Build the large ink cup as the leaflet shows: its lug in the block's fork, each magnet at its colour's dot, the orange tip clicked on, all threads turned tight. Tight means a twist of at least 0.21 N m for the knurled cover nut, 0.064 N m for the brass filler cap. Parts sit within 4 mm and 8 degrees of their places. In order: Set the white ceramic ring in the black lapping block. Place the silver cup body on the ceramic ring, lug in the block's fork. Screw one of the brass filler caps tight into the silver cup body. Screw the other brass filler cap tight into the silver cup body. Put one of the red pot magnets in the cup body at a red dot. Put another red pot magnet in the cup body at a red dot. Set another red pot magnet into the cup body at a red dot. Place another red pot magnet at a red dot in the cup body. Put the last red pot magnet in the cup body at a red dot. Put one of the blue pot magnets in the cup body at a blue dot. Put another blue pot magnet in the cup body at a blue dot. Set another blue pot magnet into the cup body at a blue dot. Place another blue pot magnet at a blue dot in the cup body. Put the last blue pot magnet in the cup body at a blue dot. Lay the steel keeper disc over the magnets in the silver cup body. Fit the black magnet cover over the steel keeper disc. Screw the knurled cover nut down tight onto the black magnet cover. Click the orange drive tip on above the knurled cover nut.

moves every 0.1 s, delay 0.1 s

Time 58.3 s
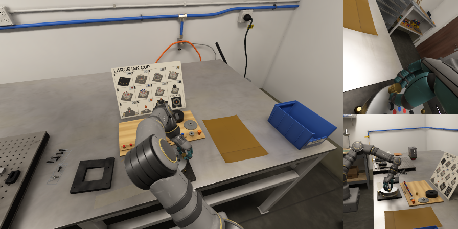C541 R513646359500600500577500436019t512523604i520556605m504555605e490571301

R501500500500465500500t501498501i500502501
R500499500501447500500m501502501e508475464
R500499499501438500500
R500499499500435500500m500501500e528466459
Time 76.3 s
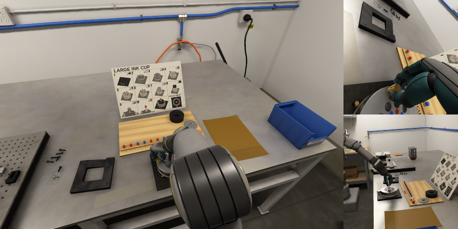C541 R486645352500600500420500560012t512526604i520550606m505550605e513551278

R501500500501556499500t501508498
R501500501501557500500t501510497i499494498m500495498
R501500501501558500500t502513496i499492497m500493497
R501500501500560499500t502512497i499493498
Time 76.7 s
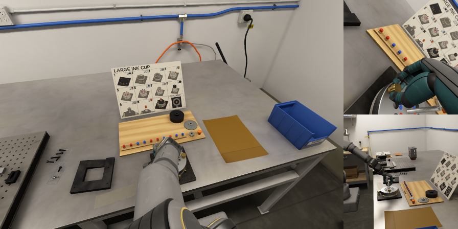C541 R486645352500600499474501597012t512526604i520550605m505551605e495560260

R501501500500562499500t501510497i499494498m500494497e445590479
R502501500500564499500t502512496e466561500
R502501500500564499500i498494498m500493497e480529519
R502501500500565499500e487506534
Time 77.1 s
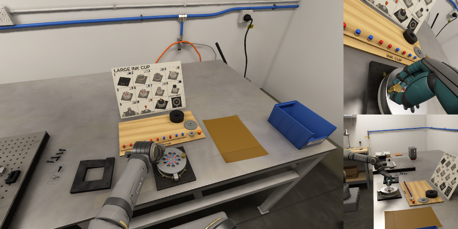C541 R486645352499600499536501593012t511526604i521550605m505551605e474589250

R502501500500565499500t502512496i498493497e491496544
R502500500500565499500t502513496i498492497e492498551
R501500500500564500500t502514496e496497556
R501500500500564500500t502515495m499492497e499499559
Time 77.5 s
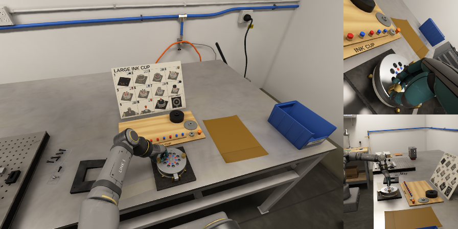C541 R486646352500600500595500532012t512526604i520550605m505550605e470590263

R501500500500564501500e506494560
R501500501499563501500t502514496i499492498m500493497e513489559
R501500501499549501500t501506498i500497499m500497499e514489545
R501500501499528500500t500499500i500501500m500501500
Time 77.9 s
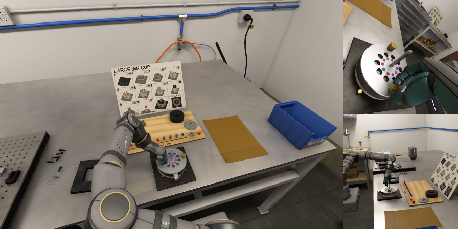C541 R486646352500600501590500456011t512526604i520550605m505550605e471589283

Rm500501500
Rt500499500i499502500m500502500
Rt500498500i500503500m500502500
Rt500496500i500504500m500504500
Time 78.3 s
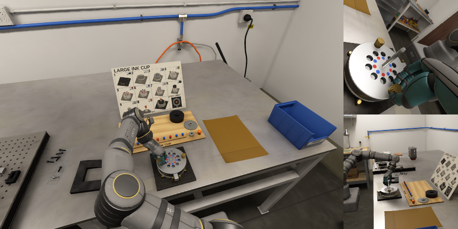C541 R486646352501600500576499436016t512524604i520552605m505552605e473588290

Ri500504500
Rt501498500i500504500m500504500
Rt501500500m500503500
R501499500500484501500
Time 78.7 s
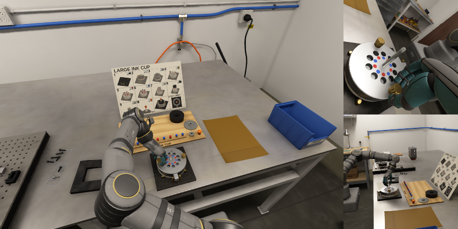C541 R486646352500600500577500436023t512521604i520557605m505556605e473588290

R501499500500463501500
R501499500500446500500e500483456
R501499500501438500500
R501499500501436500500
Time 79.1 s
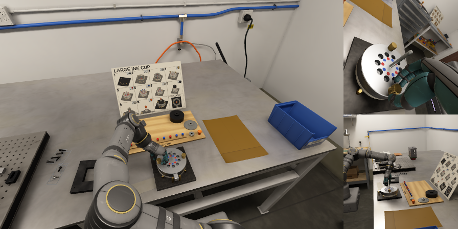C541 R486646352500600500597500475024t512521604i520558605m505558605e472585282

R501499500500435500500
R501500500500435499500
R501500500501435499500e536462465
R501500500501435499500
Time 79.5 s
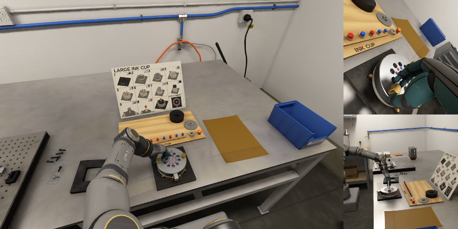C541 R486645352500600499586501550024t512521604i520558605m505558605e478575265

R501500500500435500500
R501500500500435500500
R501500501500436500500
R501501500501447501500
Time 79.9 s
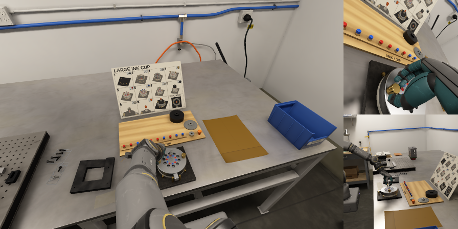C541 R486645352500600499534500594024t512521604i520558605m505558605e496559260

R501502500500461501500
R501502500500473500500
R500501501500478500500
R501500501500480500500
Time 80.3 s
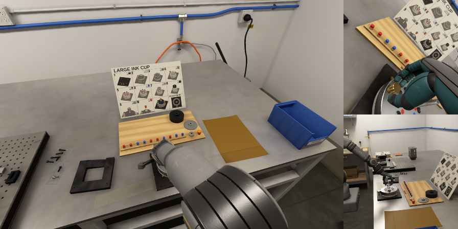C541 R486645352500600500481500598024t512521604i520558605m505558605e516550269

R501500501500480500500
R502501500500480500500
R501501500500480500500
R501501501500480500500
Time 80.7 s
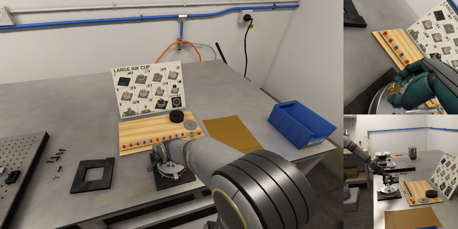C541 R486645351500600500455500589024t512521604i520558605m505558605e526548275

R501500502500479500500
R500499502500479500500
R500499502500479500500
R500499502501476500500
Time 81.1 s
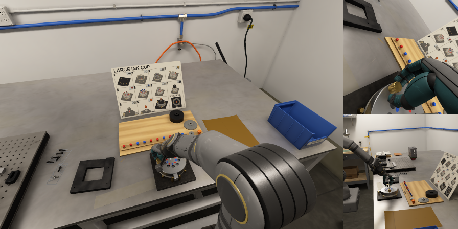C541 R486646351500600499436501577024t512521604i520558605m505558605e527548278

R500499501500463500500
R500500501500450501500t500503500i500497500m500497500
R501500501500440501500t500504500i500495500m500495500
R502500501500441501500t500504500i500495500m500495500
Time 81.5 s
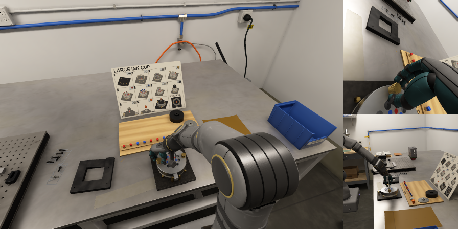C541 R486645352500600500407500537022t512522604i520556605m505556605e527549284

R502500501500459500500t500504500i500495500m500495500
Ri500497500
Rt500499500i500498499m500499499
Rt501506498i499495498m500496498
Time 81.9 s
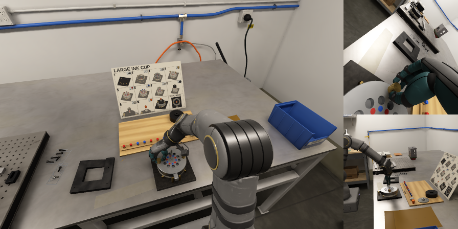C541 R486645352500600500400500492014t513526604i520553606m505552606e526552295

Rt502514495i498492497m500493496
Rt502518494i498489497m500491496
hold
R501499500500505500500
R501499500500524500500i498489496m500491496
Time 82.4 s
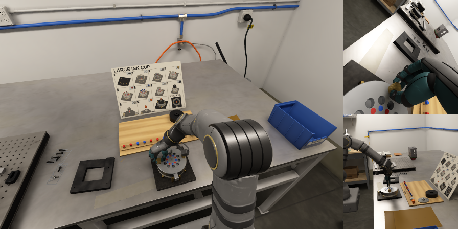C541 R486646352500600500400500493011t513528604i520552606m505551605e526553295

R501500500500544500500
R501500499500558500500
R502500499500559500500
R502499499500548500500
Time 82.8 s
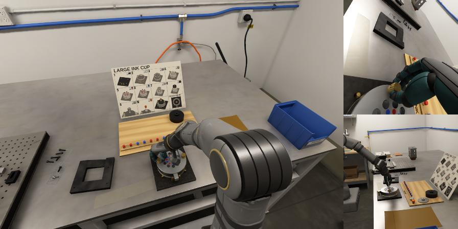C541 R486646352500600500410500543011t512528604i520552605m506551605e527550287

R502499499500534500500t502515495i498491497m499492497
R502500499500525500500
R502500499500522500500
R501500500500521500500
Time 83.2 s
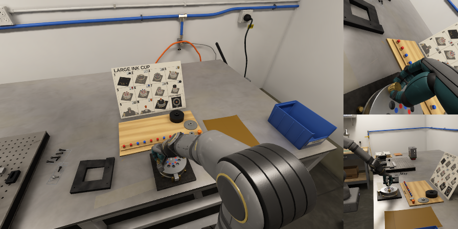C541 R487646351500600500436500577011t512528604i520553605m505552605e528548278

R501500500500521500500t502512495
R501499500500520500500t502512496
R501499500500520501500e484500488
R501499500500520500500t502514495i498489496
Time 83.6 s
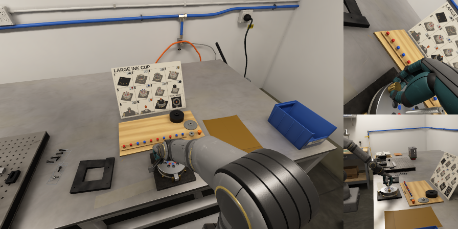C541 R487646351500600500457500590011t512528603i520553606m505551605e527548275

R501500500500521500500e475503486
R501501500500521499500
R501500500500521500500
R501499500500530500500
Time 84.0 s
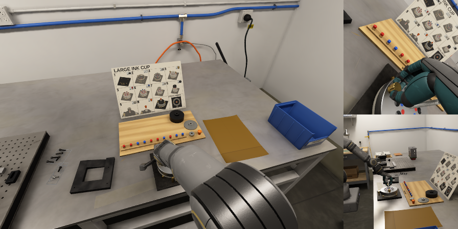C541 R487646351500600500480500598011t512528604i520552605m505551605e519549270

R501499500500544500500e446520476
R500500500500556500500
R500500500500562500500t502513495i499490497
R500500499500564500500
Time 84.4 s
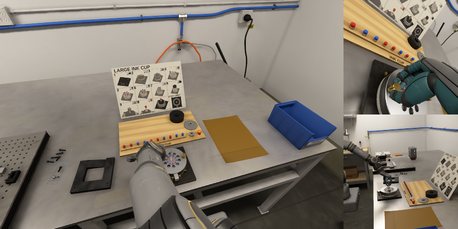C541 R487646351500600500533500594011t513528604i520552605m505550605e502555263

R499500499500564500500
R499500500499564500500
R499500500499564500500i497492497m500494497e467533537
R499500501499564500500
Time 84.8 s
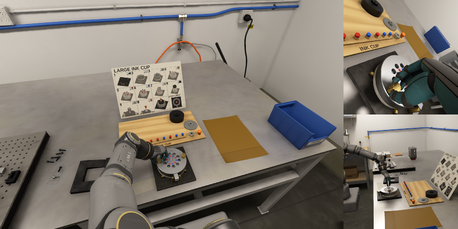C541 R486646351500600500590500543011t513527604i521551605m505550605e482570264

R499500501500564500500e484526549
R499500502500564501500
R500500502500564501500t502515495i498490497
R500500502500550501500t501507498i499495499m500497499
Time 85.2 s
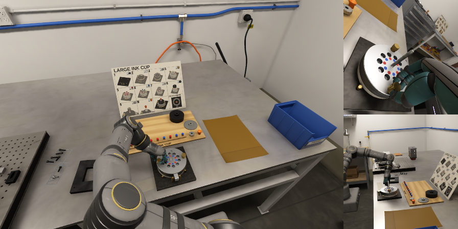C541 R486646351500600500594500466011t513527603i520552605m505550604e475579280

R500499502500529500500t500499500i501500500m500500501
Ri500501500m500501500
R501499501500503501500t500498500i500502500m500502500
R501499501t500498500i499502500
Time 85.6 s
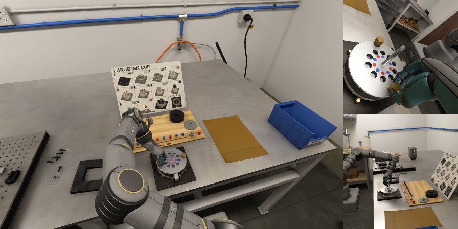C541 R485646351501600500577499436014t513526604i521554606m505551605e475584290

Rt500496500i499503500m500503500
Rt500497500m500504500
Rt500499500m500503500
Rt500499501i500502500m500503500
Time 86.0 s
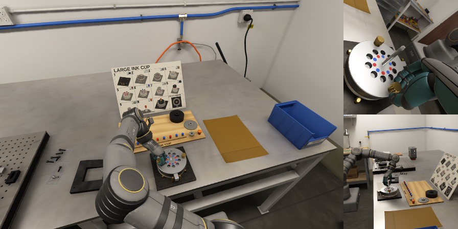C541 R485646351500600500576500435021t513523604i520557606m505555605e475584290

R501500500500486500500t500499501
R501500499500466500500t500498500m500502500e500487474
R501500498500448500500t500499500
R502499498500440500500t500499500
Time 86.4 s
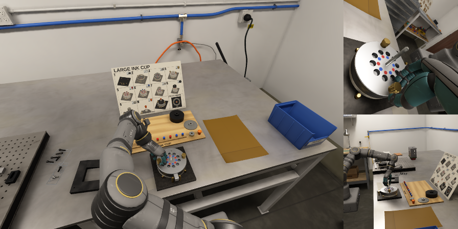C541 R486646351500600500589500455024t513521604i520558606m505558605e475583287

R503499499500437500500
R503499499500436500500e522468453
R503499499501436500500
R502500499501436500500
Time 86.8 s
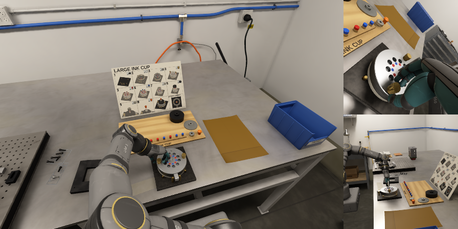C541 R486646351499600499596501529025t512521604i520559606m505558605e479573271

R502500500501436499500
R503500500501436499500e552462487
R503500500500436500500
R502500500500437500500
